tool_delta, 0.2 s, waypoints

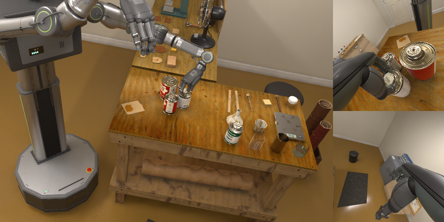R -11 576 921, -1 100 1, 62 1 -78, 112, tips 18 -9 148, 25 120 149, 5 121 149, -15 121 145, -33 121 124. L 291 1250 1476, 0 100 0, 73 0 68, 36, tips 18 -30 147, 29 -83 149, 7 -85 149, -12 -50 67, -26 -49 61. Camera 2250, 10 70 71, 99 -14 0

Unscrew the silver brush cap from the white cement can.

R498511538508505490493t500505500i500498500m500497500r500496500l500497501 L499499454500500500485t506451478i497524492m500526490r500500500l500500500
